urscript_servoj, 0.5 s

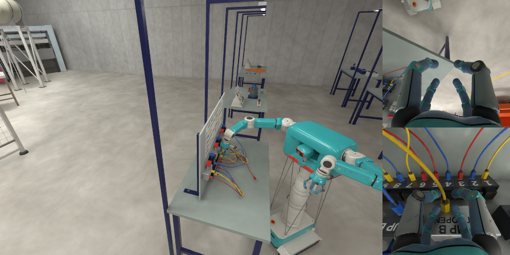R joints 71 58 -63 69 74 -85 24, 598 -414 208, 18 -17 -97, 98 4 17, 32, tips 0 -23 123, 23 0 123, 0 23 123, -23 0 123. L joints 85 82 -64 131 98 -84 13, 378 267 319, 20 -5 -98, -54 83 -15, 44, tips 0 28 123, 29 0 123, 0 -29 123, -29 0 123. Torso joints 484. Base. Camera 1360 758 1230, -32 -81 -48, -92 38 -2
servoj([1.2411, 1.0075, -1.1048, 1.2066, 1.2841, -1.4793, 0.4239]) # right
rq_move(190) # right
set_thumb([0.000, -0.023, 0.123]) # right
set_index([0.023, 0.000, 0.123]) # right
set_middle([0.000, 0.023, 0.123]) # right
set_ring([-0.023, 0.000, 0.123]) # right
servoj([1.4770, 1.4229, -1.1226, 2.2791, 1.7114, -1.4682, 0.2264]) # left
rq_move(166) # left
set_thumb([0.000, 0.028, 0.123]) # left
set_index([0.029, 0.000, 0.123]) # left
set_middle([0.000, -0.029, 0.123]) # left
set_ring([-0.029, 0.000, 0.123]) # left
set_torso([0.484])
set_base([0.000, 0.000, 0.0000])

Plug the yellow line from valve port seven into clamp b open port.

servoj([1.2391, 1.0091, -1.1043, 1.2169, 1.2831, -1.4801, 0.4317]) # right
rq_move(243) # right
set_thumb([0.000, -0.013, 0.123]) # right
set_index([0.015, 0.000, 0.123]) # right
set_middle([0.000, 0.015, 0.123]) # right
set_thumb([0.000, 0.029, 0.123]) # left
set_base([0.000, 0.000, 0.0001])
